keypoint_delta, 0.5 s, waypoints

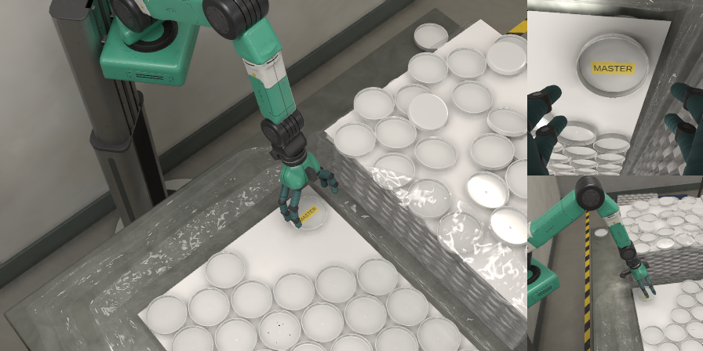R 62 1649 924, 25 93 -25, 70 0 71, 111, tips 19 -62 147, 18 64 146, -18 63 147, -18 -63 147. Camera 1730, -3 85 52, 100 3 0

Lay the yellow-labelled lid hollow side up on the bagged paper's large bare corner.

R481445518504500504497500497t500500500i500499501m500500500r500500500
